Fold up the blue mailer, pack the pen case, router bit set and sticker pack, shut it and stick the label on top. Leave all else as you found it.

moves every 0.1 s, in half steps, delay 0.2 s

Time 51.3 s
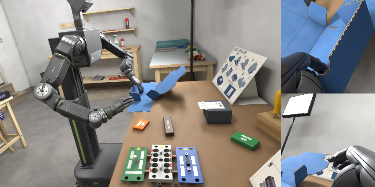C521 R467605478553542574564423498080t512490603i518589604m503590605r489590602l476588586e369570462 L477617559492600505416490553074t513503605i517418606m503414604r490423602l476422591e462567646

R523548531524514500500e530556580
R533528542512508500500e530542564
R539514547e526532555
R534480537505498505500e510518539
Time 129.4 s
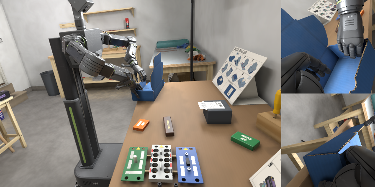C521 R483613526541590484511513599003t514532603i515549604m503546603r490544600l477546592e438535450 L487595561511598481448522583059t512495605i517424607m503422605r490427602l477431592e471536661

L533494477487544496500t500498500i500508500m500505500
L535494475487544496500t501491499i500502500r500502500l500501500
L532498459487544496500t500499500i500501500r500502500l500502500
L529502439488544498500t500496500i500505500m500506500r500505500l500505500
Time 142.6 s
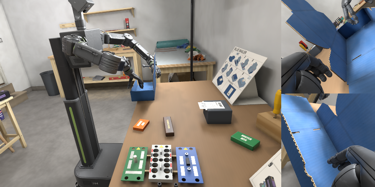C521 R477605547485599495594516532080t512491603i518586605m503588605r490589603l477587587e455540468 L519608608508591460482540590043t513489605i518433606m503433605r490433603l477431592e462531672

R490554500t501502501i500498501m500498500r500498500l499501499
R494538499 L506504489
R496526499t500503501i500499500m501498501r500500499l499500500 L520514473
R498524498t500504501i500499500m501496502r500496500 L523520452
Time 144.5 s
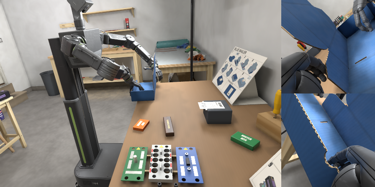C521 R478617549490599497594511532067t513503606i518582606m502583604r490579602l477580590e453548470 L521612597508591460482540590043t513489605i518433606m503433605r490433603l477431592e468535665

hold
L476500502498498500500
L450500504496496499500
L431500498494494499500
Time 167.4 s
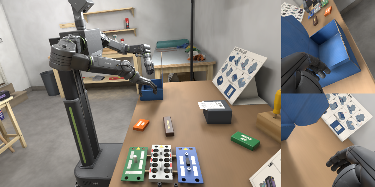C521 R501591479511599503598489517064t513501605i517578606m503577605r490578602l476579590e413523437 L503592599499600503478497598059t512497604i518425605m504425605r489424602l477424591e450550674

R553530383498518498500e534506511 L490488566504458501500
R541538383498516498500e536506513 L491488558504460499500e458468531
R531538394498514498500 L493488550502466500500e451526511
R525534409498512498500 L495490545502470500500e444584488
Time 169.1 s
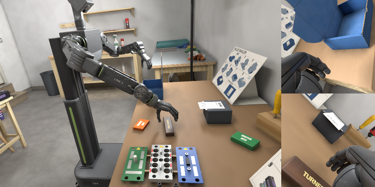C521 R519609439512599499599488496064t513501605i517578606m503577605r490578602l476579590e429528443 L500588621495600505433493574059t512497604i518425605m504425605r489424602l477424591e429556681

hold
hold
R496514499t500502500i500498500m500498500r500498500l500499501
R493532495t500506500r500496500l500497502 L498498500
R493544495500502500500t500502500i500499500r500499500
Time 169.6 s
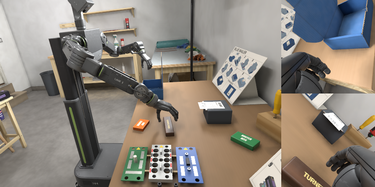C521 R519609440512599499599488496064t513501605i517578606m503577605r490578602l476579590e429528443 L500588621495600505433493574059t512497604i518425605m504425605r489424602l477424591e429556681

R496542499t500503500i500499500m500499500r500498500
R498528500t500515499i500492500m500495499
Rt500501500i500499500m500498500
Rt500503500i500498500m500498500
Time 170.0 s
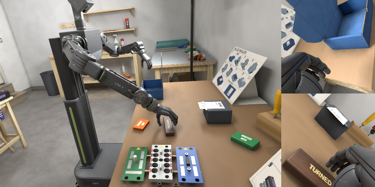C521 R519616439512599500599488496058t513505605i517576606m503576605r490576602l476576591e430531445 L500588621495600505433493574059t512497604i518425605m504425605r489424602l477424591e429556681

Rt500501500i500499499m500498500r500498500l500496500
Rt500503500i500492500m500492500r500492500l500491500
Rt500503500i500489500m500488500r500489500l500488500
Rt500504500i500495500m500490500r500488500l500495500
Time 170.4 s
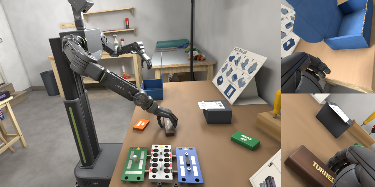C521 R519617439512599499599488496048t513512604i517572605m503572605r490574602l477575592e431533445 L500588621495600505433493574059t512497604i518425605m504425605r489424602l477424591e429556681

Ri500495500m500495500r500495500l500495500
Rt500506499i500496499m500500499r500494500l500495500
Rt501521496i500489498m500496499r500497499
Rt503534490i500483496m500492498r500495499
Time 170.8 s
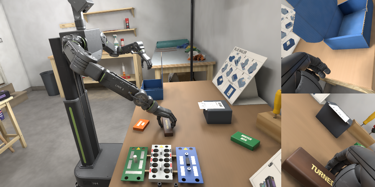C521 R519617439512599499599488496038t513512605i517563605m503563605r490563603l477565592e431533445 L500588621495600505433493574059t512497604i518425605m504425605r489424602l477424591e429556681

R498496502t503536487i500482495m500491497r500495499l500498500
R498482502t503537487i499480494m500489497r500495499
R498464502t502534488l501497500
R498440500t501530491i500482496m501491498
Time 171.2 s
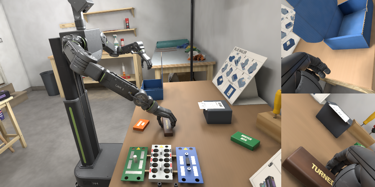C521 R519617439512599499599488496034t513515604i518562605m503562605r490562602l476561592e431532445 L500588621495600505433493574059t512497604i518425605m504425605r489424602l477424591e429556681

R496422501t500525493i501485497m501492498e479458483
R496410503t499521495i500488498m501494499r501497499
R496412503t499517497i500490498m500495499l499500500
R498438502t498513498i500492499m500496499r500498499
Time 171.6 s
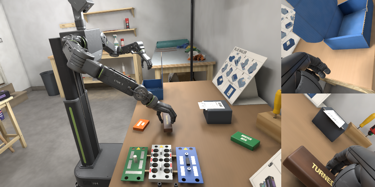C521 R519609438512599499599488496034t514515605i518562606m503562605r489562602l477558592e428528443 L500588621495600505433493574059t512497604i518425605m504425605r489424602l477424591e429556681

R498468502t498511498i500493499r500499500
R498490502t499510498i500494499m500497499
Rt500512498
Rt500517497i500492498m500496499
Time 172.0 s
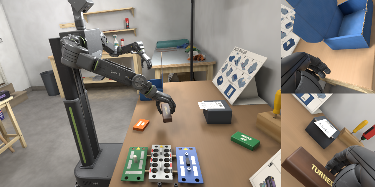C521 R519598439512599499599488495036t513513605i518561606m503562605r490562602l477558592e424523441 L500588621495600505433493574059t512497604i518425605m504425605r489424602l477424591e429556681

R497492507t501523495i499489498m500494499r500497499l501499500
R494462527t501524494i499489497m500494498
R490434554t501524494i499488497m500493498
R477440588t501522495l500499500
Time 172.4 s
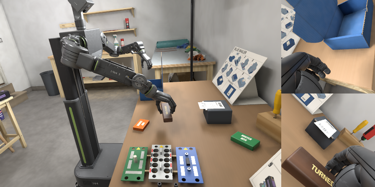C521 R519597439512599499599488496035t513513605i518561605m503562605r490563602l477558592e424522441 L500588621495600505433493574059t512497604i518425605m504425605r489424602l477424591e429556681

R465466615500502500500m501493498
R455490628
R453498632t500521496i500489498r500498500l499499500
R454500634502502500500t500520496m500494499e509506503
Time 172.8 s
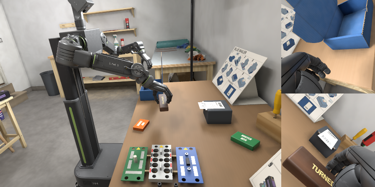C521 R516589452512599499599488495035t513514605i517561605m503562605r489562602l477558592e419520439 L500588621495600505433493574059t512497604i518425605m504425605r489424602l477424591e429556681

R452502637e521506507
R454500636t500519496
R456500636500502500500t500518496i500490498
R458502636t500517496m501495498
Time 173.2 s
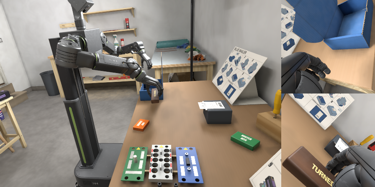C521 R508589475512599499599488494035t513514605i517561606m503562606r489562602l476557592e419521439 L500588621495600505433493574059t512497604i518425605m504425605r489424602l477424591e429556681

R460502636t500517497i500491498e574518533
R464502637502502500500l500499500e588520547
R470502638t500520496i500490498e598522560
R484502638500502502500t500522495i500489498m500494499e607528577
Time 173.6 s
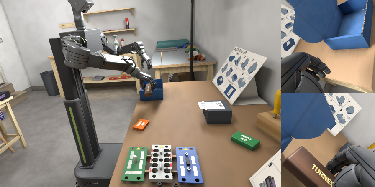C521 R500589498512599499599487492035t513513605i517561605m504561605r489562602l476557592e428524443 L500588621495600505433493574059t512497604i518425605m504425605r489424602l477424591e429556681

R499504640500502502500t500523495l500498500e615516594
R517506637r501498499e621492615
R532506633t500521495m500494498e617464630
R555506621e602450636
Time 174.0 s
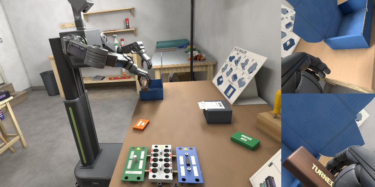C521 R497590522512599499599488491035t513514605i517561606m504561606r489562602l476557592e446528455 L500588621495600505433493574059t512497604i518425605m504425605r489424602l477424591e429556681

R570510605500502500500t499519496i500490498r500499500l501499500e575472622
R562528574m500495498e547504594
R543552542e523534561
R526576514502500498500t499518497e510548539
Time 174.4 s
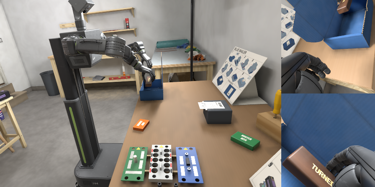C521 R506592545511599498599489490035t513514605i517561606m503561605r490562602l476557592e465522478 L500588622495600505433493574059t512497604i518425605m504425605r489424602l477424591e430556681

R520586501
R513580494t500519496
R505568495
R499556496
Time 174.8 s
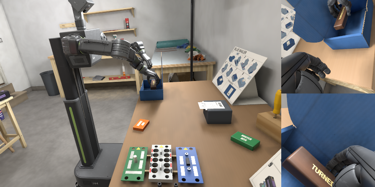C521 R513603551512599498599488489035t513513605i517561606m503562605r490562602l477557592e468529487 L500588621495600505433493574059t512497604i518425605m504425605r489424602l477424591e429556681

R497548496
R497532496e500516510
Re501506506
hold
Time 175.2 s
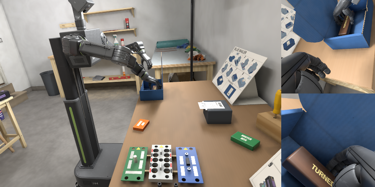C521 R514614551512599499599488489035t513514605i517561606m503562605r490562602l477557592e467537489 L500588622495600505433493574059t512497604i518425605m504425605r489424602l477424591e429556681

hold
hold
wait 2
R497500496
R497500494
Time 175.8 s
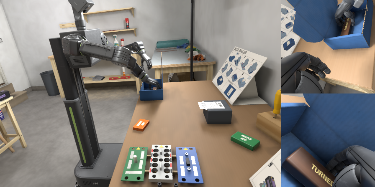C521 R514616550512599498599488489035t513514605i517561606m503562605r490562602l477558592e467537490 L500588622495600505433493574059t512497604i518425605m504425605r489424602l477424591e429556681

hold
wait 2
R496498499t500515497i500492498m500496499r500499500l500499500
R494496499t500505500i500497500m500499500
R492476499t500499500i500501500m500501500r500501500l500501500
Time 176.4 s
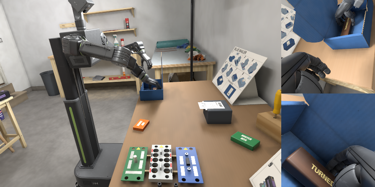C521 R514616550512599498599488489035t513514605i517561606m503562605r490562602l477557592e467537489 L500588622495600505433493574059t512497604i518425605m504425605r489424602l477424591e429556681

R492454499t500499500i500501500m500501500r500502500l500502500
R490428500t500499500i500502500m500502500r500503500l500503500e504456483
R486414500t500498500i500503500m500503500r500503500l500503500e503446479
R482400501t500495500i500508500m500507500r500506500l500511500e503436481
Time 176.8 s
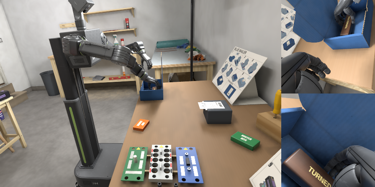C521 R513612550512599499599488489038t513512605i518563606m503563605r490564602l477559592e467536488 L500588622495600505433493574059t512497604i518425605m504425605r489424602l477424591e429556681

R477400495500498500500t500500499i500503500m500502500r500502500l500509500e504414485
R470426462499490504500t500496500i500506500m500506500r500506500l500511499e489416455
R460458425497480509500t500494500i500507500m500508500r500508500l500508499e466432424
R452482398498472510500e444454395
